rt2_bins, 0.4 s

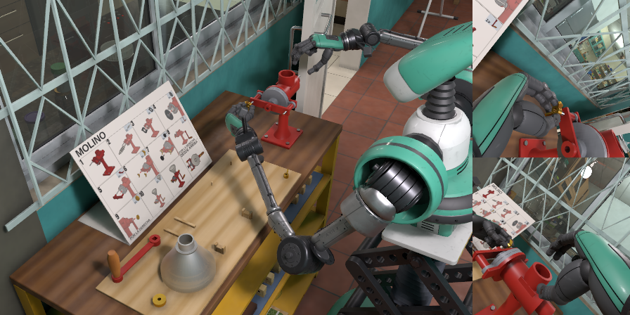R 516 -178 284, 46 39 -80, 61 52 60, 50, tips 15 15 124, 24 79 125, 6 80 125, -10 40 66, -21 39 59. L 599 1 186, 14 -99 0, -97 -14 17, 6, tips 15 -37 124, 23 -61 125, 7 -55 125, -10 -43 56, -22 -42 51. Base. Camera -166 1081 1024, 47 -63 -62, -80 -60 0

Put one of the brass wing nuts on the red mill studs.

0 128 128 128 128 128 128 122 128 128 128 128 128 128 128 128 128 128 128 128 128 128 128 128 125 128 128 128 128 255 128 128 128 128 128 128 128 128 128 128 128 128 128 128 128 128 128 128
